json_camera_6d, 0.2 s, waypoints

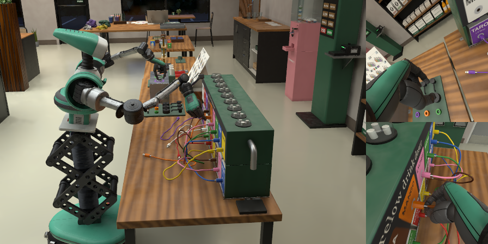R 111 -27 1952, 56 72 42, -6 54 -84, 0, tips 10 49 121, 15 62 126, 7 45 63, -10 43 56, -22 42 51. L -147 -295 2481, 2 93 36, -95 13 -28, 13, tips 15 -27 124, 15 -67 126, 7 -44 74, -10 -40 66, -21 -39 59. Base. Camera 875, -2 -93 -36
{"right": {"position": [0.111, -0.027, 1.952], "rotation": [0.829, -0.439, -0.346, -0.065, 0.539, -0.840], "gripper": 0.000, "thumb": [0.010, 0.049, 0.121], "index": [0.015, 0.062, 0.126], "middle": [0.007, 0.045, 0.063], "ring": [-0.010, 0.043, 0.056], "little": [-0.022, 0.042, 0.051]}, "left": {"position": [-0.147, -0.295, 2.481], "rotation": [0.305, 0.341, -0.889, -0.952, 0.131, -0.276], "gripper": 0.013, "thumb": [0.015, -0.027, 0.124], "index": [0.015, -0.067, 0.126], "middle": [0.007, -0.044, 0.074], "ring": [-0.010, -0.040, 0.066], "little": [-0.021, -0.039, 0.059]}, "base": [0.000, 0.000, 0.000]}

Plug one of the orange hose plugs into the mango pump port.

{"right": {"position": [0.121, -0.032, 1.954], "rotation": [0.824, -0.454, -0.340, -0.046, 0.544, -0.838], "gripper": 0.000, "thumb": [0.018, 0.067, 0.113], "index": [0.021, 0.031, 0.113], "middle": [0.007, 0.045, 0.063], "ring": [-0.010, 0.042, 0.056], "little": [-0.022, 0.042, 0.051]}, "left": {"position": [-0.143, -0.293, 2.483], "rotation": [0.305, 0.341, -0.889, -0.952, 0.127, -0.278], "gripper": 0.013, "thumb": [0.015, -0.027, 0.124], "index": [0.015, -0.067, 0.125], "middle": [0.007, -0.044, 0.074], "ring": [-0.010, -0.040, 0.065], "little": [-0.021, -0.039, 0.059]}, "base": [0.000, 0.000, 0.000]}
